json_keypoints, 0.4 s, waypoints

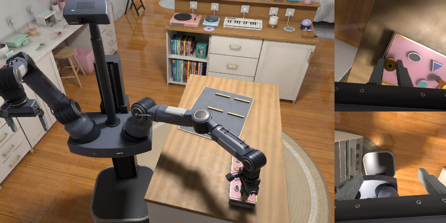R 397 -203 1284, 0 0 -100, 0 -100 0, 110. L 502 646 960, 0 0 -100, -100 -8 0, 23. Base. Camera 1145 317 1983, -76 1 -65, 2 100 -1
{"right": {"points": [396.8, -202.9, 1404.2, 396.7, -137.9, 1284.2, 396.5, -267.9, 1284.3]}, "left": {"points": [501.4, 646.0, 1080.1, 480.0, 644.2, 960.1, 523.2, 647.7, 960.1]}, "base": [0.0, 0.0, 0.000]}

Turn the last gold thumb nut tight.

{"right": {"points": [396.8, -203.0, 1404.1, 396.8, -137.9, 1284.1, 396.7, -267.9, 1284.1]}, "left": {"points": [501.0, 646.4, 1080.7, 474.5, 658.3, 960.7, 527.5, 634.0, 960.8]}, "base": [0.1, 0.0, 0.000]}
